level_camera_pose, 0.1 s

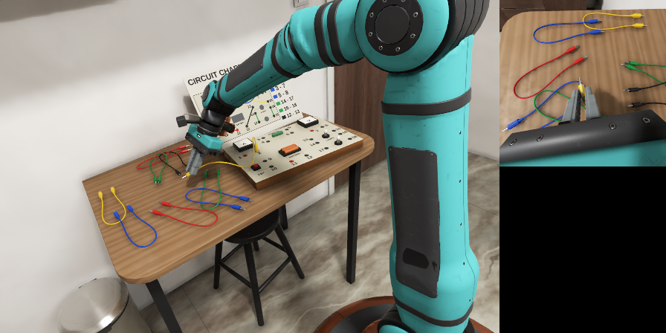R -241 457 766, -53 82 -23, -62 -19 76, 10. Base. Camera 1298, -8 52 85, 99 15 0
R440614441447582477438481576010 B500500500

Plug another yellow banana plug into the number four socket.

R445606446446581477421460546000
